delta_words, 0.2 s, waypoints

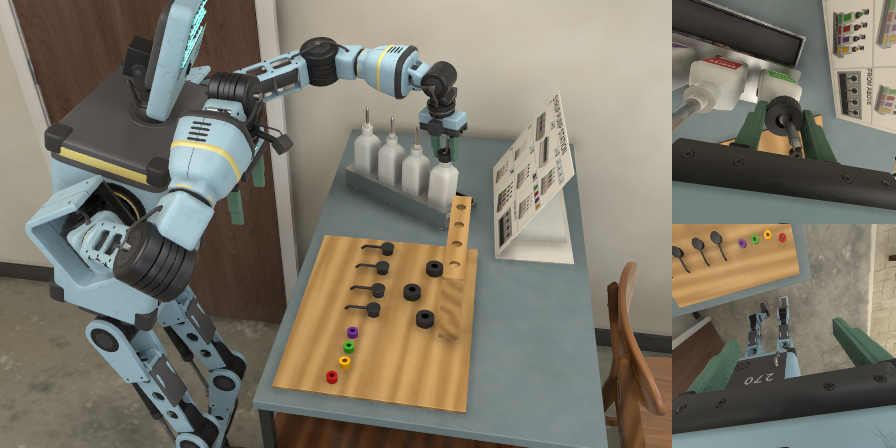R -186 739 1071, 0 100 0, -23 0 -97, 110. L 245 969 1578, 13 99 0, 78 -10 -62, 40. Base. Camera 1172, -2 60 80, 100 4 0

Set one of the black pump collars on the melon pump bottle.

R right 0 L down 2 near 1 tipleft 5 close 8 B500500500
